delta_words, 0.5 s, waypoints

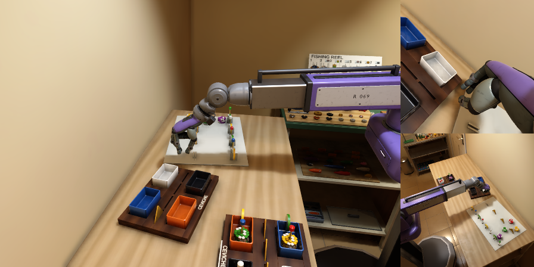R -56 510 864, -1 100 -1, -100 -1 10, 12, tips 15 34 122, 24 61 123, 6 61 123, -9 31 78, -19 32 70. Base. Camera 599, 0 46 89, 100 -1 0

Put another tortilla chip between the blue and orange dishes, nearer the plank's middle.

R right 45 down 14 away 200 ccw 2 open 1t500500500i500501500m500499500r500499499l500500500 B500500500
